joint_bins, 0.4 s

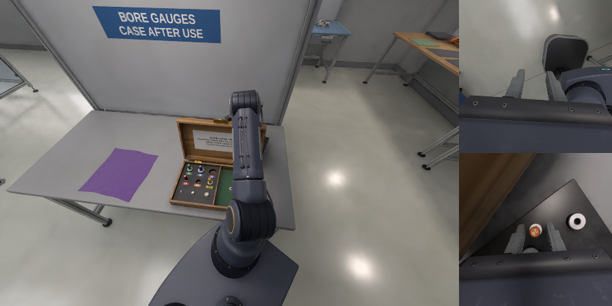R joints 40 50 -26 60 28 74 -141, 417 -568 98, 11 39 -91, 96 -27 0, 36. L joints 0 -21 -14 116 -25 80 -10, 241 362 353, 0 0 -100, -1 -100 0, 36. Torso joints 582. Base. Head -51 51. Camera 20 -60 789, 39 -48 -78, -78 -63 0

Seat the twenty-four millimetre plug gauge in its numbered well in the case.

128 128 128 127 128 129 128 0 128 128 128 128 128 128 128 84 128 128 128 128 128 128
